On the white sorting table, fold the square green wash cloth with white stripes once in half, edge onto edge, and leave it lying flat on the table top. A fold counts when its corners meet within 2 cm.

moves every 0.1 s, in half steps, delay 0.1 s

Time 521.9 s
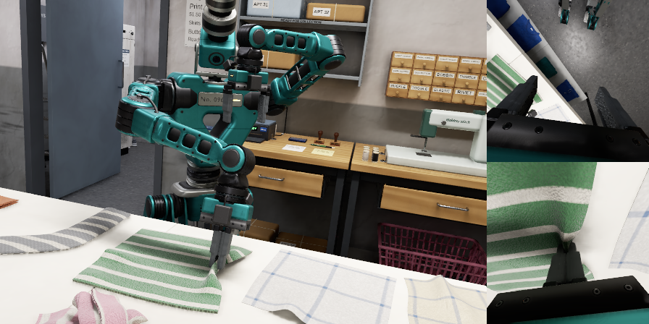C513 R496598444494595469597498475005e437535497 L505538530500600500588500548094e564486575

R478478505491500468500
R476484507493500466500
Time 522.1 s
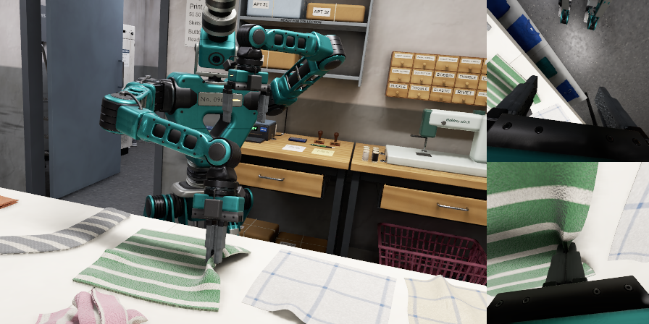C513 R494596444506594466596485476005e427534497 L505537530500600500588500548094e564486575

R472492507493500466500
R466496507491500466500
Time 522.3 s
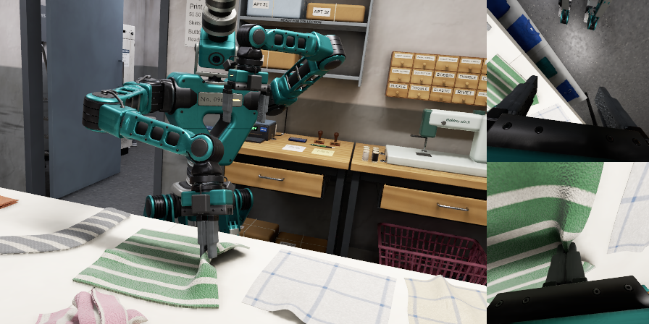C513 R492595445515592464594476476005e421535497 L505537530500600500588500548094e564486575

R460498511493500466500
R456496511493500466500
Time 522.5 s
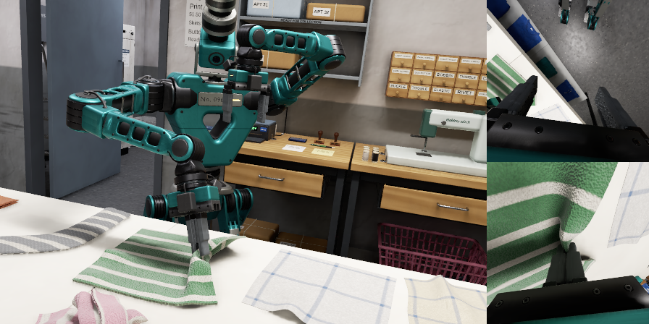C513 R488594446526588461590463477005e411536500 L505537530500600500588500548094e564486575

R450496513491500466500
R446496513491500466500
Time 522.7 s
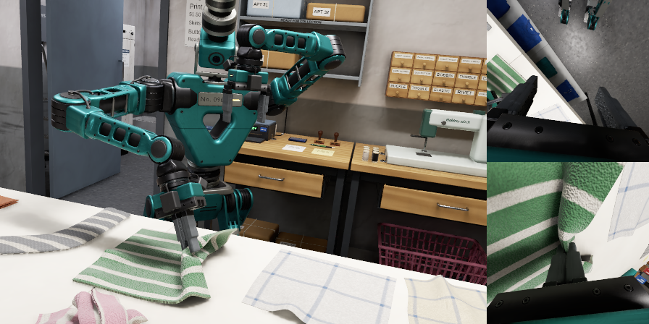C513 R481594447540581458583448479005e395537506 L505537530500600500588500548094e564486575

R440496515493500470500
R436496516495500476500
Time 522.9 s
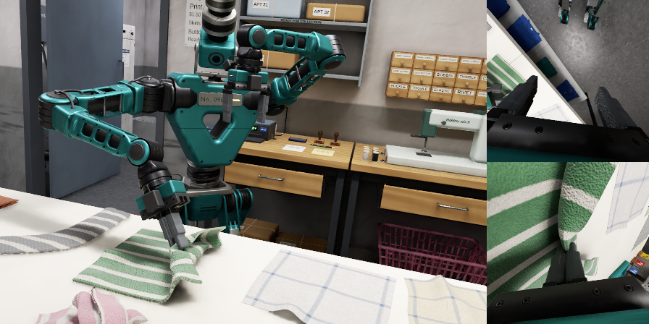C513 R475593449549575455576438480005e386538511 L505537530500600500588500548094e564486575

R432494516496500482500
R430492518496500488500
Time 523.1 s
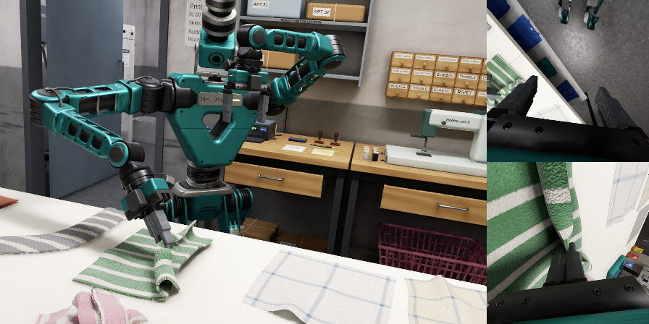C513 R469593451553571454573434481005e382537514 L505537530500600500588500548094e564486575

R430494518498500492500
R430498518500500494500
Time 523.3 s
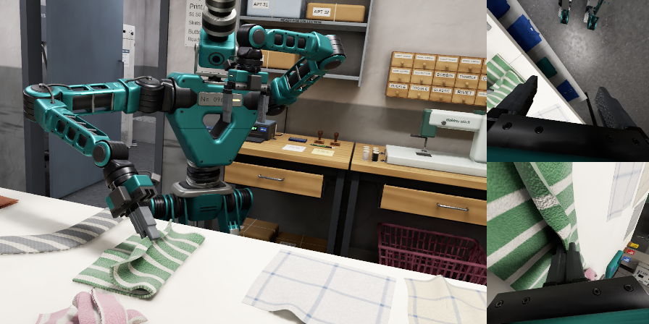C513 R459592453556568453569430482005e373534523 L505537530500600500588500548094e564486575

R436504516
R450510511
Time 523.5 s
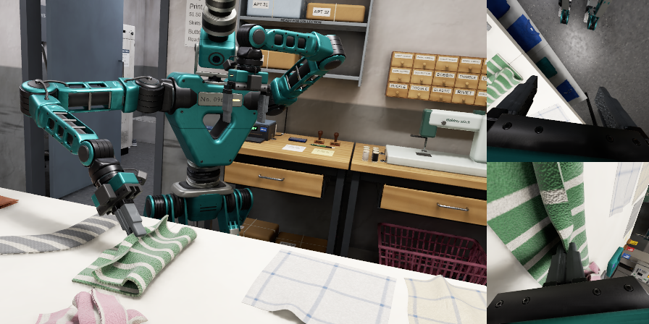C513 R452592455557567453568429482005e369533528 L505537530500600500588500548094e564486575

R470512507
R488506502
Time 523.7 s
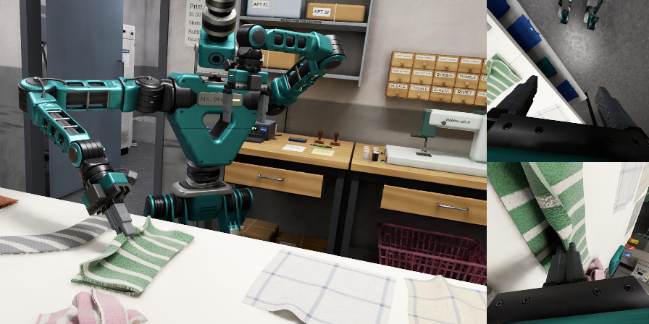C513 R448593456557567453568429482005e367532530 L505537530500600500588500548094e564486575

hold
R500500500
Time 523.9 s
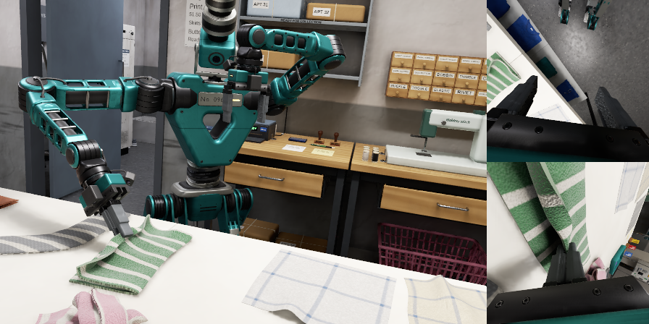C513 R448593456557567453569429482005e367532530 L505537530500600500588500548094e564486575

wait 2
R494506502
R490510502500500500515
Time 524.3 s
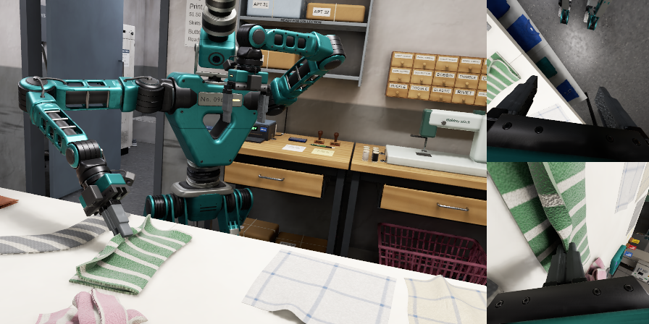C513 R448593456557567453569429482005e367532531 L505537530500600500588500548094e564486575

R492506502
hold
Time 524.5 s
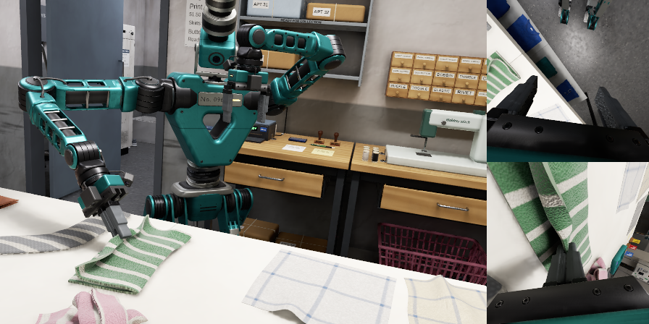C513 R447594456557567453569430482005e367532531 L505537530500600500588500548094e564486575

hold
hold
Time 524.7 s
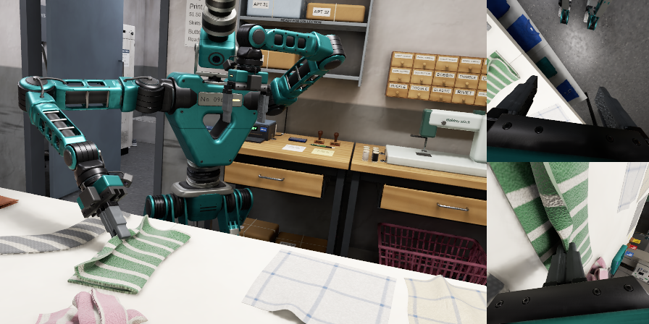C513 R447595456557568453569430482005e366532531 L505537530500600500588500548094e564486575

hold
hold
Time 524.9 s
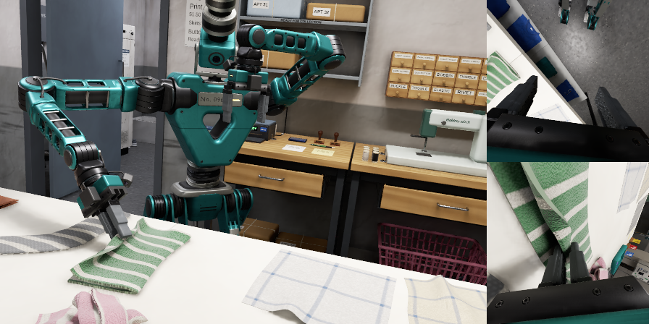C513 R447595456557567453569429482018e366532531 L505537530500600500588500548094e564486575

hold
R496500500500500500505
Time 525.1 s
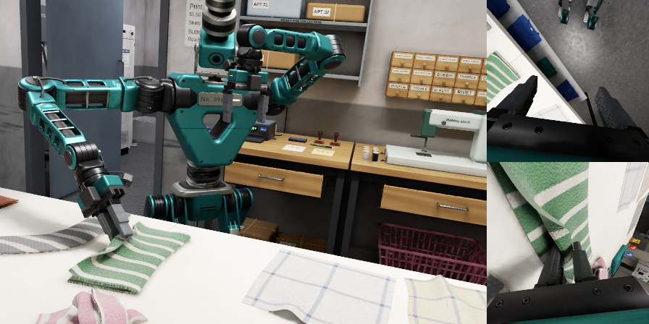C513 R447595456557567453569429482020e366532531 L505537530500600500588500548094e564486575

R488490502
R476476507500500500503
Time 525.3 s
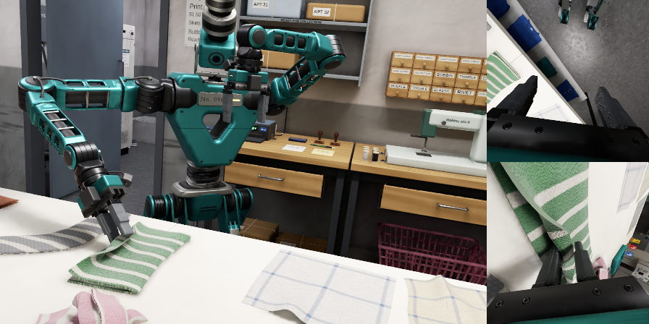C513 R446594456557567453569429482025e366531532 L505537530500600500588500548094e564486575

R468460509
R464446509500498500505
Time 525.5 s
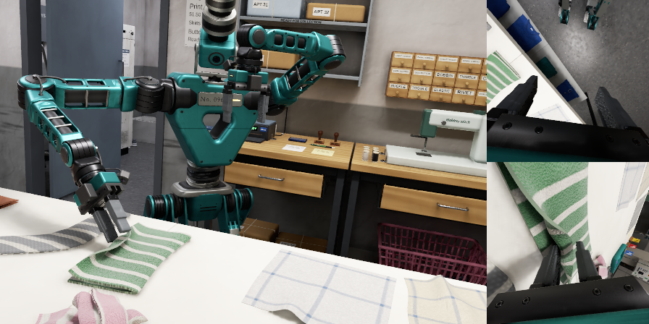C513 R443591457557568453569430482028e364530535 L505537530500600500588500548094e564486575

R470434507500500504500
R480430504502500508503
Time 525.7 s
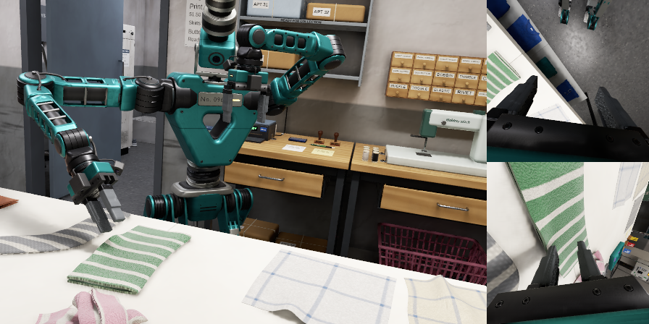C513 R439585458557568454569430482033e362528539 L505537530500600500588500548094e564486575

R488440502504500514500
R494456502504500516500
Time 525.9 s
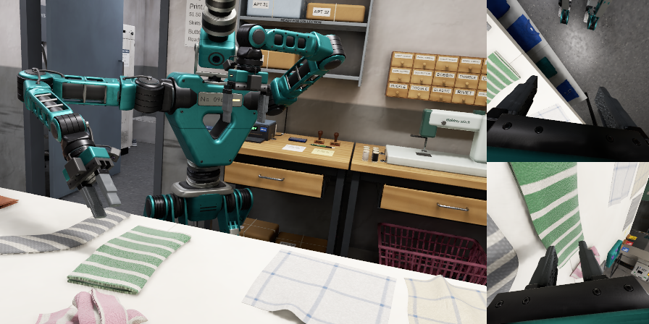C513 R437578459555569454571432482036e361527540 L505537530500600500588500548094e564486575

R498476500502500512500
hold
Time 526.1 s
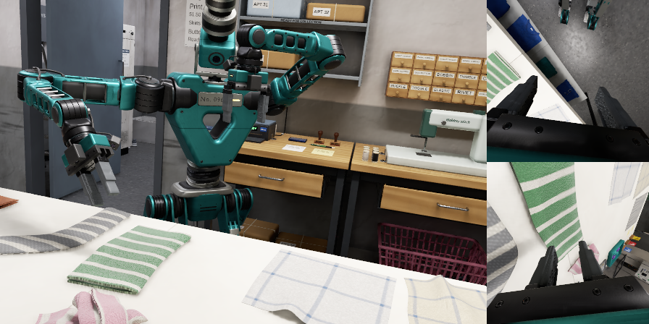C513 R436573459550574455575437481036e362527540 L505537530500600500588500548094e564486575

hold
hold
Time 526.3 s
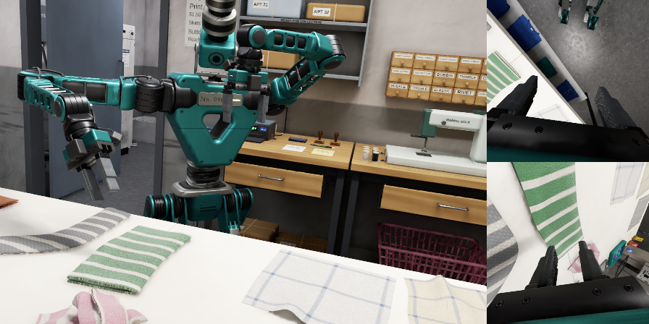C513 R436572459549575455576438481036e362527539 L505537530500600500588500548094e564486575

hold
hold
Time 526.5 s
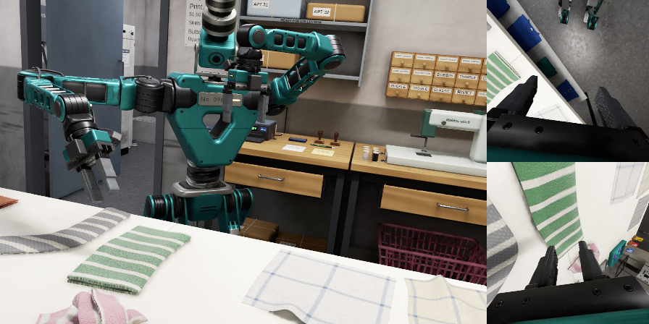C513 R436572459549575455576438481036e362527539 L505537530500600500588500548094e564486575

hold
hold
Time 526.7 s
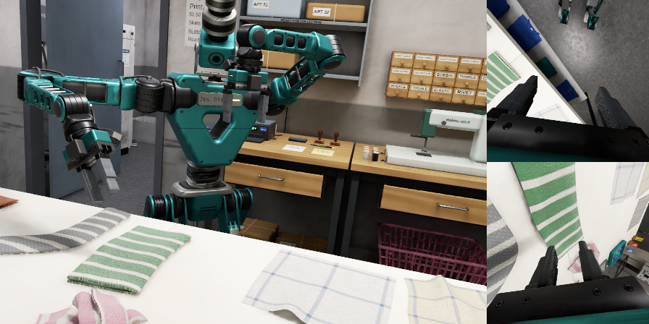C513 R436572459549575455576438481036e362527539 L505537530500600500588500548094e564486575

hold
hold
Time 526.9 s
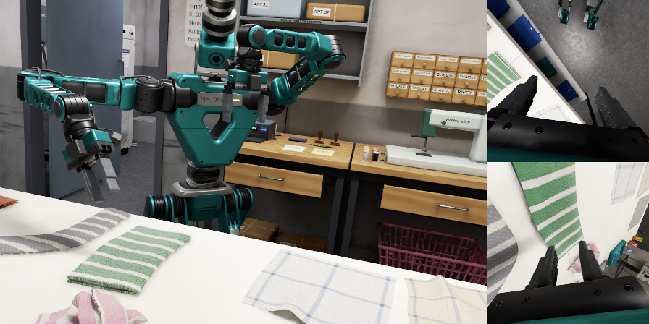C513 R436572459549575455576438481036e362527539 L505537530500600500588500548094e564486575

hold
hold
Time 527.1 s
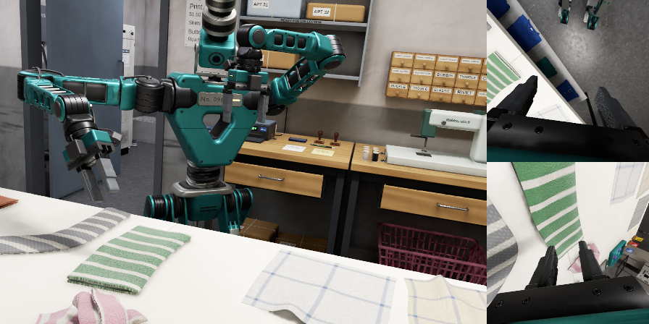C513 R436572459549575455576438481036e362527539 L505537530500600500588500548094e564486575

done
